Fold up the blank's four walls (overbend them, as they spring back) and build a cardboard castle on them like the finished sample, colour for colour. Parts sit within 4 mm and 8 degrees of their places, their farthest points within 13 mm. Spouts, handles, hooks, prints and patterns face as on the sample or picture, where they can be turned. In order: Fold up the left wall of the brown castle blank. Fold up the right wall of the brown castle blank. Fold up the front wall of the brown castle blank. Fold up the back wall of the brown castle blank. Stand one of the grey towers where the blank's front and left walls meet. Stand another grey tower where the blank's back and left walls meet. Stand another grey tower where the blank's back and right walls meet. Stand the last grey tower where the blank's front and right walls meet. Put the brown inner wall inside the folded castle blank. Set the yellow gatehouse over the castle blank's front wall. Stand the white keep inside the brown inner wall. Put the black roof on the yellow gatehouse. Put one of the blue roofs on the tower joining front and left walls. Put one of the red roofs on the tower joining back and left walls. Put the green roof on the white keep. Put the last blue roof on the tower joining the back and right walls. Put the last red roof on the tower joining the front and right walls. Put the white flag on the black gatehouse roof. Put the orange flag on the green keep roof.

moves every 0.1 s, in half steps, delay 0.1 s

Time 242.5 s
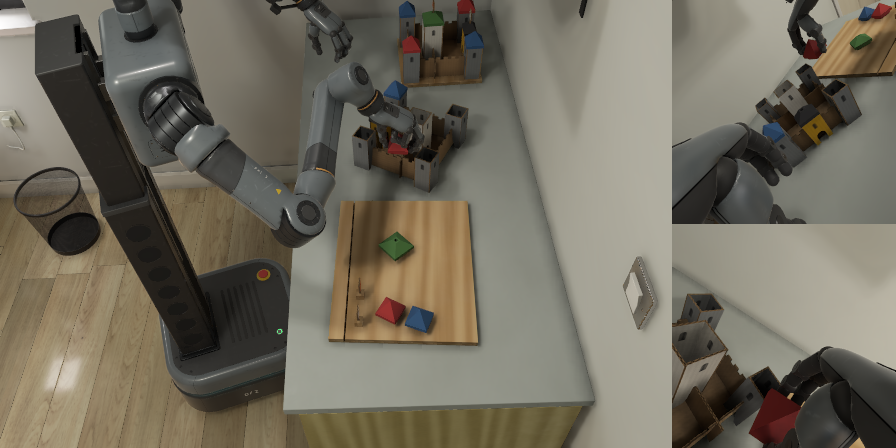C551 R518770530499600499599500487045t516516623i526577624m506578625r487542557e462743451 L473764614500600500415500552045t517484623i526422624m506422624r485422621e371691654

R539486541502464499500
R540490543503464500500t502511499r500501499
R541492542502462499500
R541492542502464499500
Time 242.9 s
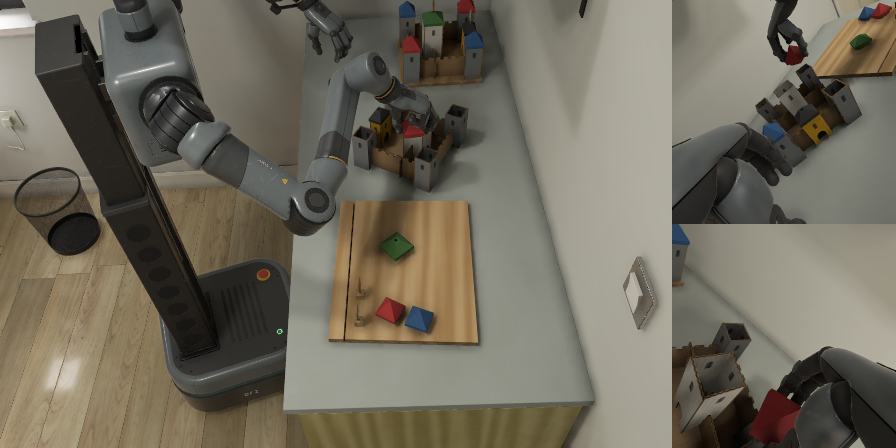C551 R525768537499600499599501510045t516516624i526577624m506578625r486543557e466740454 L473764613500600500415500552045t517484623i526422624m506422624r485422621e371691654

R540492543502464499500
R541492542502464499500
R541494542502464499500
R540494543502464499500
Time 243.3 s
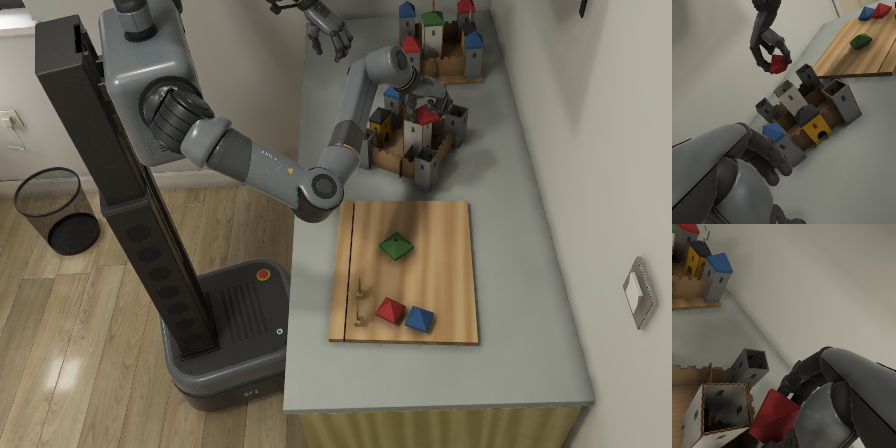C551 R536765547500600500592501540045t517516624i526577624m506577625r486543556e471734460 L473764614500600500415500552045t517484623i526422624m506422624r485422621e371691654

R539492541500464500500
R541492542500464500500
R541492542503464500500
R541498542503464500500
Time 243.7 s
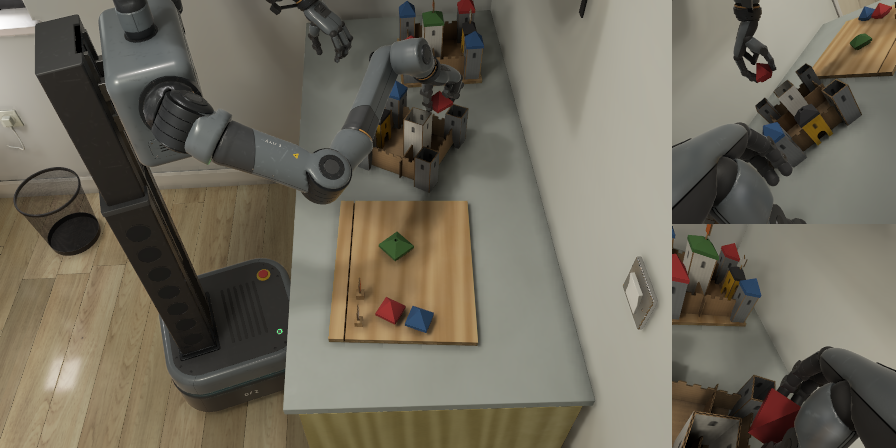C551 R543764555499600499580501560045t517516624i526577624m506577625r486543556e475730467 L473764613500600500415500552045t517484623i526422624m506422624r485422621e371691654

R540504540502466499500
R537520540502466499500
R535536536502468499500
R526548526502478499500
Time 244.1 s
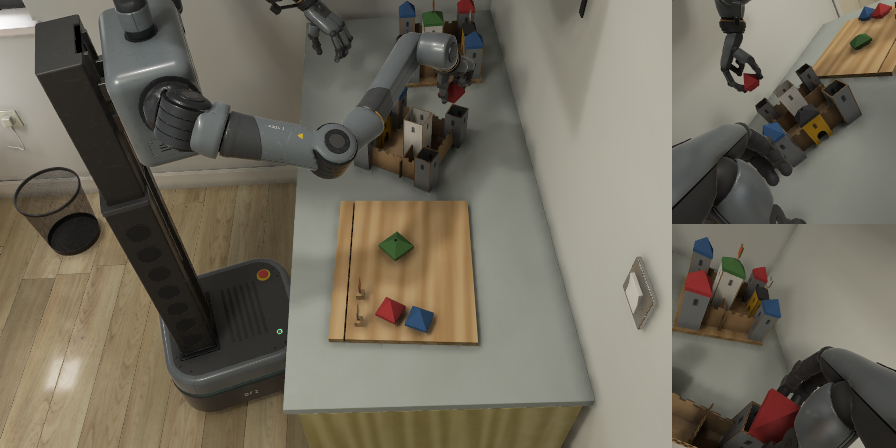C551 R552765564498600500562501579045t517516624i526577624m506577625r486543556e478724479 L473764613500600500415500552045t517484623i526422624m506422624r485422621e371691654

R516552516499488498500
R507544507499494498500
R501528502
R499514498
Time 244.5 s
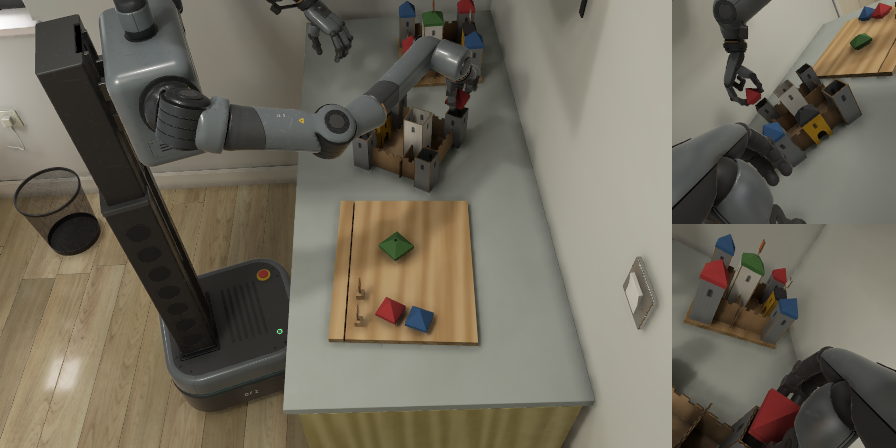C551 R556776568499600500552500586045t517516624i526577624m506577625r486543556e477724490 L473764614500600500415500552045t517484623i526422624m506422624r485422621e371691654

hold
hold
R500506500
R500512497497498500500
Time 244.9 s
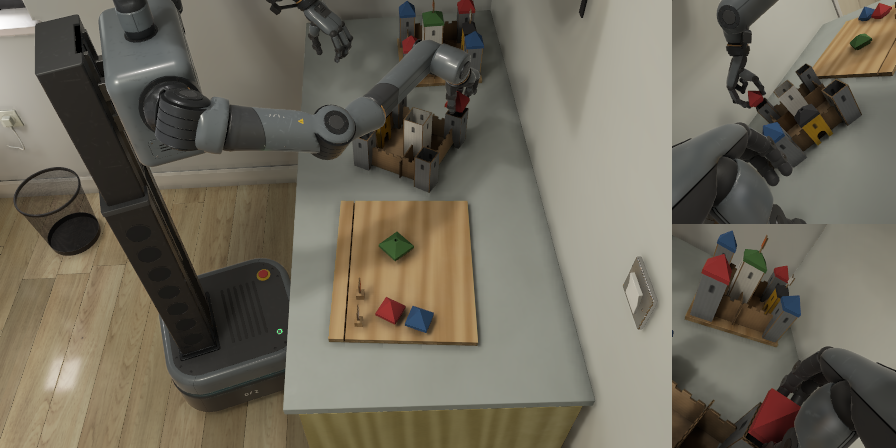C551 R556777568499600500552500586045t517516624i526577624m506577625r486543556e477724490 L473764614500600500415500552045t517484623i526422624m506422624r485422621e371691654

R499516498
R500516500
R500518500t500511499
R500518500
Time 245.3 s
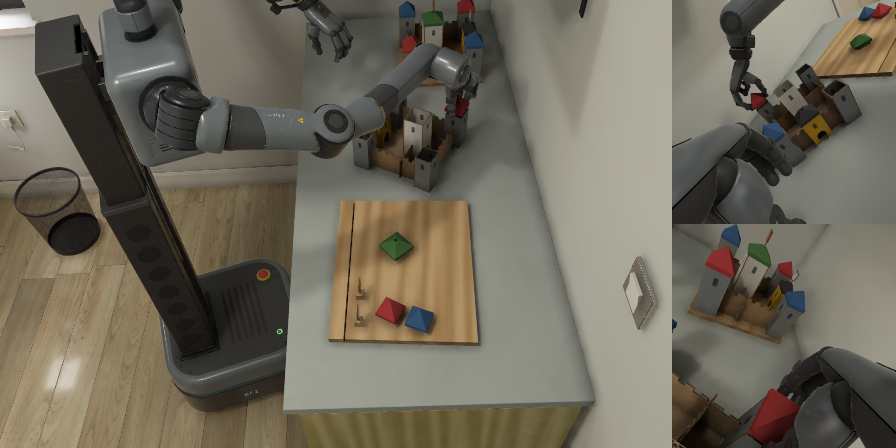C551 R556780568499600499551501586045t517516624i526577624m506577625r486543556e477724491 L473764614500600500415500552045t517484623i526422624m506422624r485422621e371691654

R498514501
R497512500
R499508498
hold
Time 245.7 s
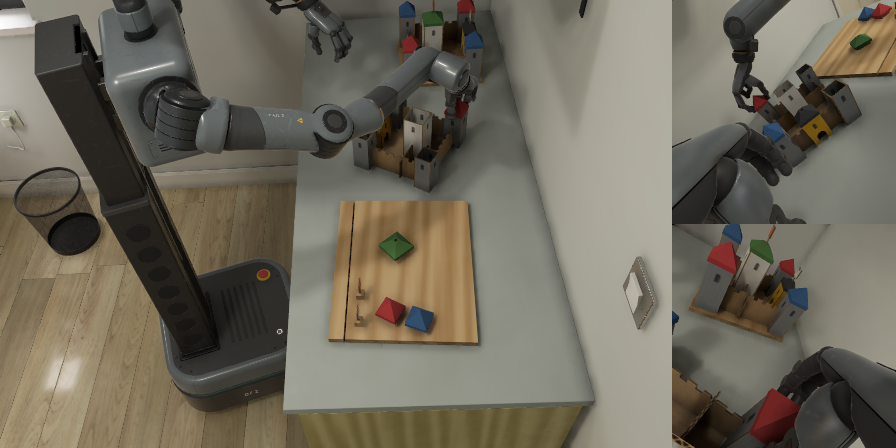C551 R556783568499600499551501586044t516516624i526577624m506577625r486543556e476725492 L473764613500600500415500552045t517484623i526422624m506422624r485422621e371691654

hold
Rt501506499i500498500m500497499
Rt500499500i500499500m500499500
Ri500501500m500501500
Rt500499500i500502500m500502500
Rt500498500i500503500m500503500
Rt500497500i500503500m500503500
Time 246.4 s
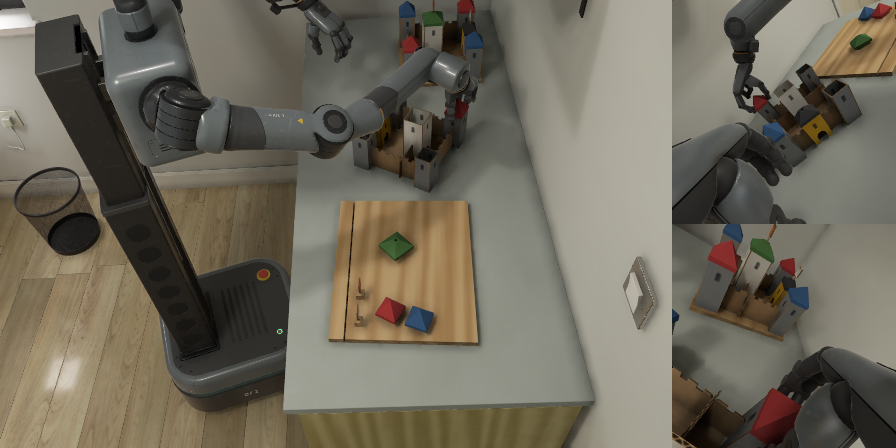C551 R556783568499600499551501586049t516514624i527579625m506580625r486543556e476725492 L473764614500600500415500552045t517484623i526422624m506422624r485422621e371691654

Rt500494500i500505500m500505500r500498504
Rr500499505
Rt501497500i500503500r500499505
Rr500499505
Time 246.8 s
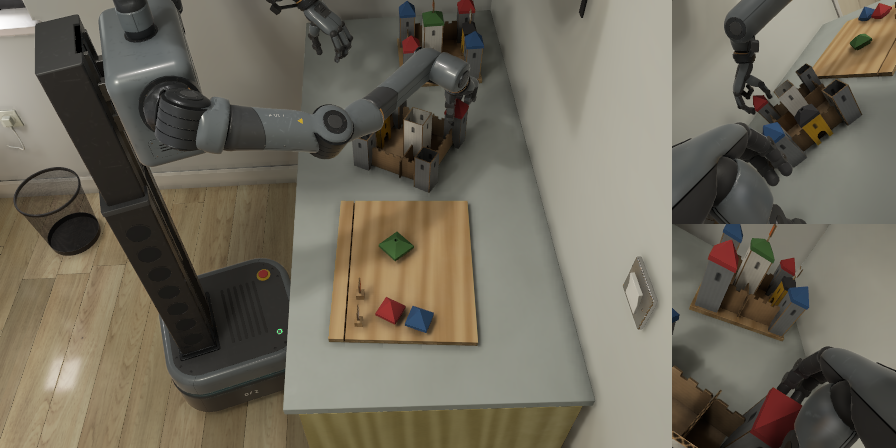C551 R556783568499600499551501586059t516509624i527584625m506584625r487542560e476725492 L473764614500600500415500552045t517484623i526422624m506422624r485422621e371691654

R500494500t500498500i500502500m500502500r500499505
R499484498t500498500i500502500r500499504
R498466497
R496448491500502500500e511488468
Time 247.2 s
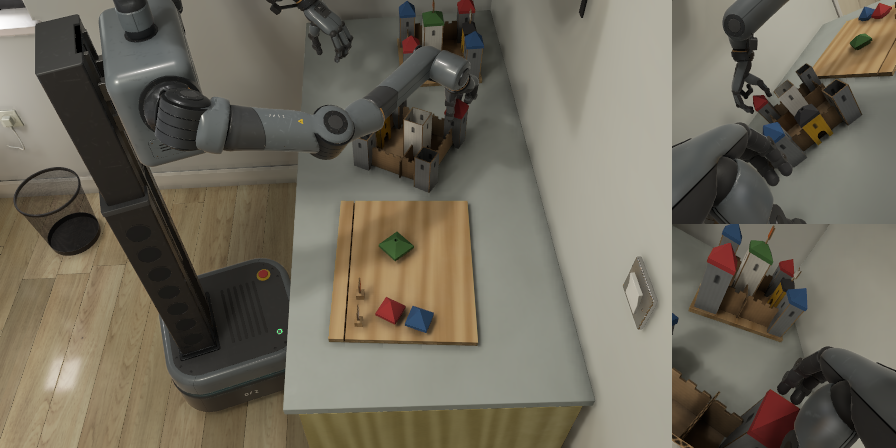C551 R556780568499600499551501586062t517507624i527586625m506586625r487540566e477725490 L473764614500600500415500552045t517484623i526422624m506422624r485422621e371691654

R488438476500504500500t500495500i501505500m500505500r500500501e513490445
R480438458500504500500t500493500i501507500m500507500
R469452434500506500500
R459476414501510502500
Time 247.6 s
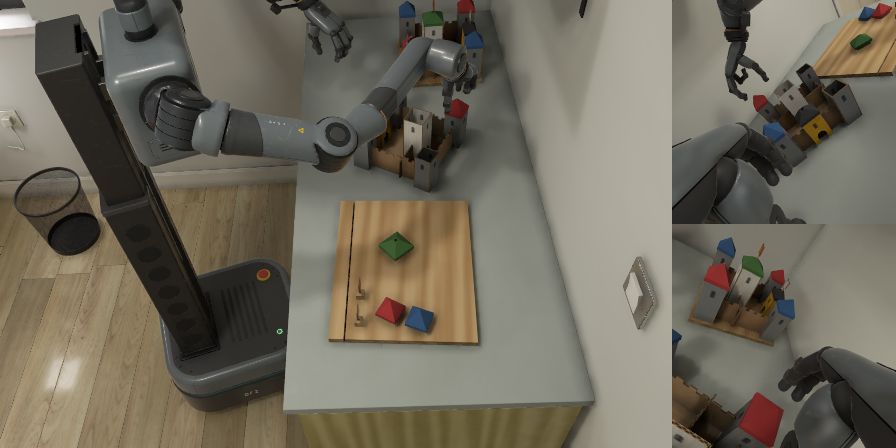C551 R552767560500600499554501584075t517501624i528592625m506592625r487540567e478725475 L473764614500600500415500552045t517484623i526422624m506422624r485422621e371691654

R454498403501512502500
R452512400501510502500
R453520401498510501500
R453522401498510501500
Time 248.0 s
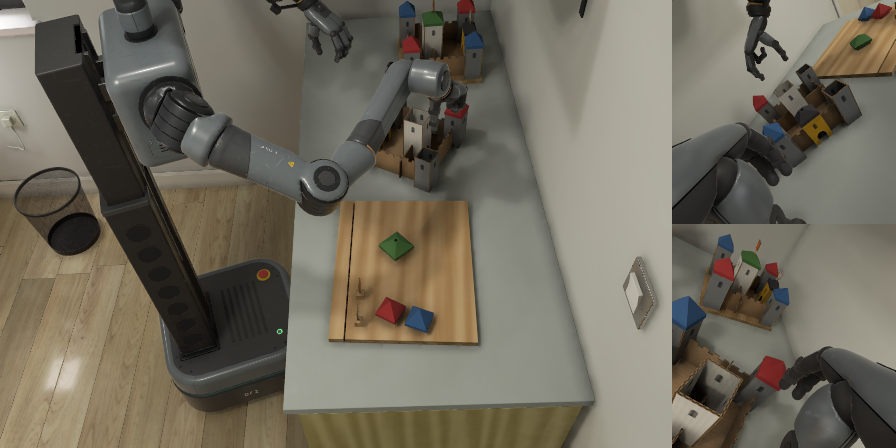C551 R542769539500600499561500579076t517500624i528593625m506593625r487540567e471730451 L473764613500600500415500552045t517484623i526422624m506422624r485422621e371691654

R453520401500512503500
R452520400500512503500e444492405
R452520400500510500500
R453522401500510500500
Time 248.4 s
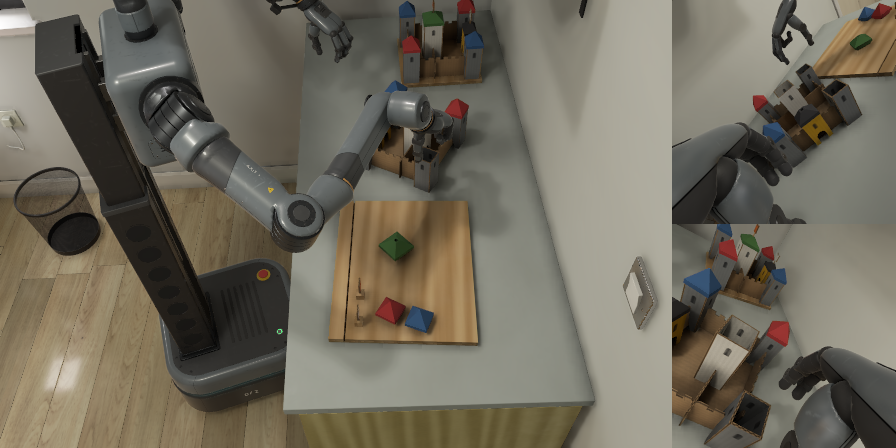C551 R531772518500600500567500574076t517500624i528593625m506593625r487540567e458729431 L473764613500600500415500552045t517484623i526422624m506422624r485422621e371691654

R453522401500512503500
R453520401500512503500
R456520402498510501500
R456520402500510500500
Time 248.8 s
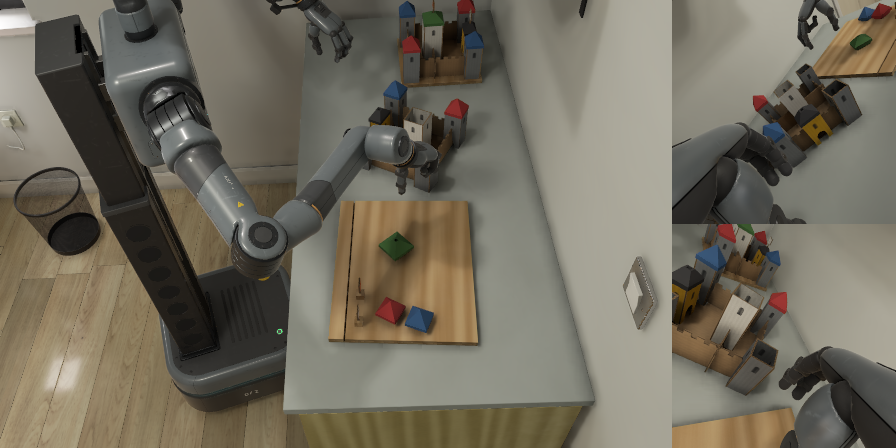C551 R521777497500600499573500568076t517500624i528593625m506593625r487540567e442721415 L473764613500600500415500552045t517484623i526422624m506422624r485422621e371691654

R454524403500512500500
R455528407498510501500
R463538426500508503500
R476550451500506503500
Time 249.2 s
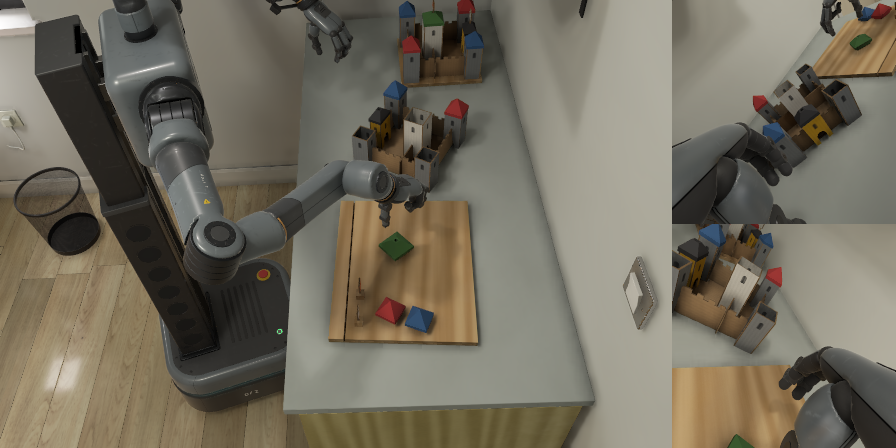C551 R511782478500600500578500563076t517500624i528593625m506593625r487540567e428708406 L473764613500600500415500552045t517484623i526422624m506422624r485422621e371691654

R489550474
R496540488
R498524497
hold
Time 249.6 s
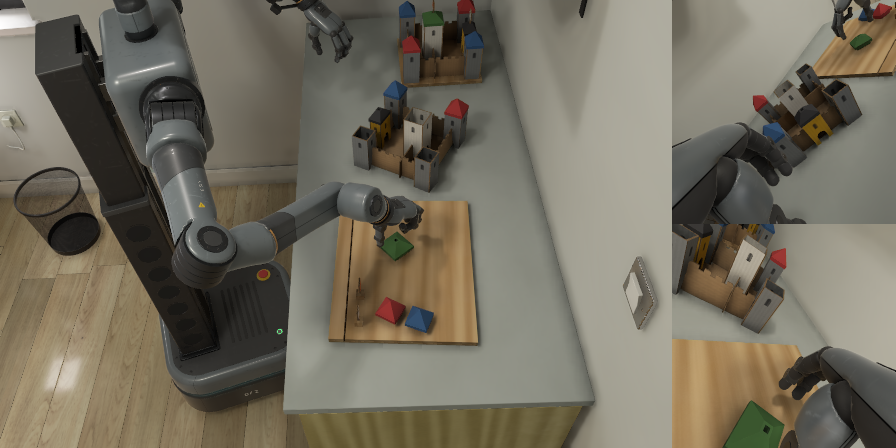C551 R510791474499600499579501562076t517500624i528593625m506593625r487540567e426711406 L473764613500600500415500552045t517484623i526422624m506422624r485422621e371691654

hold
hold
hold
R500508500
R500516500t500502500i500498500m500498500
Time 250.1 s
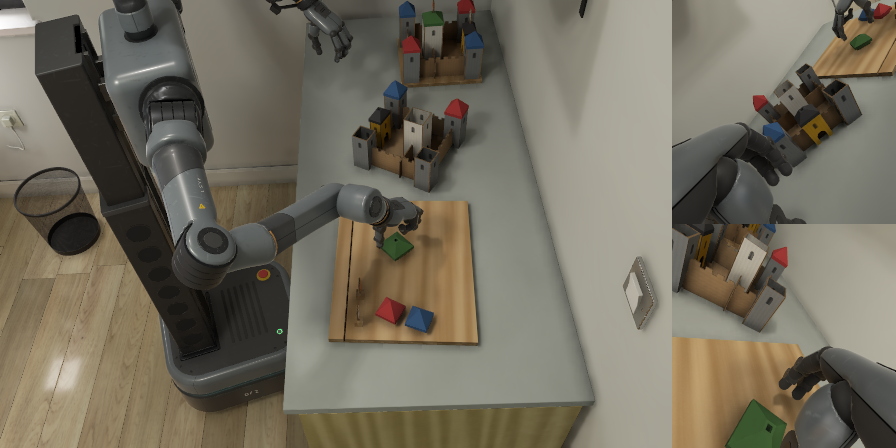C551 R509791474499600499579501562076t517500624i528593625m506593625r487540567e426712406 L473764614500600500415500552045t517484623i526422624m506422624r485422621e371691654

R500528500499502498500t500503500
R501536502t500507501i500496501m500496500r500500498
R500540500t500501500i500499500m500499500r500499500
R502536499t500501500i500497500m500498500
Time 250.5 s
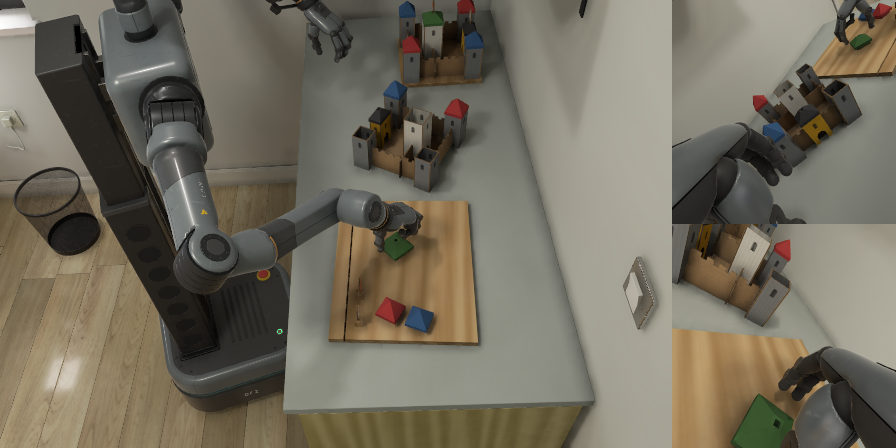C551 R509797474499600499579501561071t517503624i528591625m506591625r487541566e425718407 L473764614500600500415500552045t517484623i526422624m506422624r485422621e371691654

R502530499i500501500r500500501
R500520500t500505500i500498500m500496500r500501498
R498510501t500502500m500498500r500501500
Rt500502500m500498500
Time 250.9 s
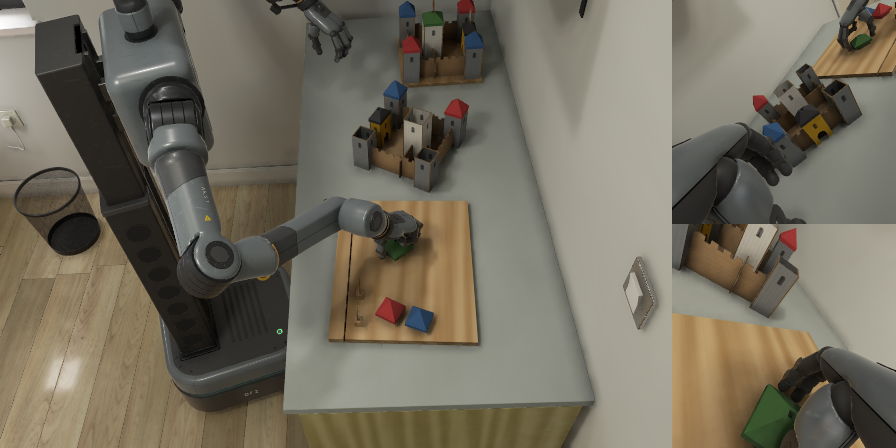C551 R510803474500600499579501561067t517505624i527590625m506588625r487540566e425723408 L473764613500600500415500552045t517484623i526422624m506422624r485422621e371691654

R500500500t500499500m500501500
hold
Rt500500499i500498500m500497500
Rt500503500i500495500m500495500
Rt500504500m500495500
